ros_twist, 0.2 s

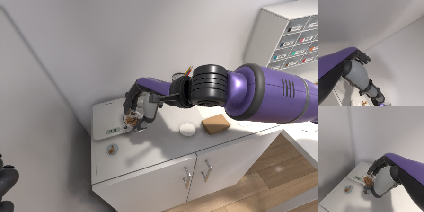R 766 -418 110, 41 35 -84, 77 -63 11, 59, tips 26 38 218, 42 121 219, 11 123 219, -18 75 98, -39 73 89. L 561 -83 460, -3 -99 14, -100 3 0, 168, tips 26 18 216, 37 -182 218, 7 -183 219, -22 -184 213, -49 -181 180. Camera 463 -130 595, 37 -58 -73, -88 -48 -6

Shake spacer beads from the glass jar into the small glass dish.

right_twist: {linear: {x: -0.032, y: -0.108, z: -0.020}, angular: {x: 0.75, y: -0.33, z: 0.12}}
right_gripper: {position: 0.044}
right_thumb: {thumb_x: 0.000, thumb_y: 0.000, thumb_z: 0.000}
right_index: {index_x: 0.000, index_y: 0.000, index_z: 0.000}
right_middle: {middle_x: 0.000, middle_y: 0.000, middle_z: 0.000}
right_ring: {ring_x: 0.000, ring_y: 0.000, ring_z: 0.000}
right_little: {little_x: 0.000, little_y: 0.000, little_z: 0.000}
left_twist: {linear: {x: 0.000, y: 0.000, z: 0.000}, angular: {x: 0.00, y: 0.00, z: 0.00}}
left_gripper: {position: 0.168}
left_thumb: {thumb_x: 0.000, thumb_y: 0.000, thumb_z: 0.000}
left_index: {index_x: 0.000, index_y: 0.000, index_z: 0.000}
left_middle: {middle_x: 0.000, middle_y: 0.000, middle_z: 0.000}
left_ring: {ring_x: 0.000, ring_y: 0.000, ring_z: 0.000}
left_little: {little_x: 0.000, little_y: 0.000, little_z: 0.000}
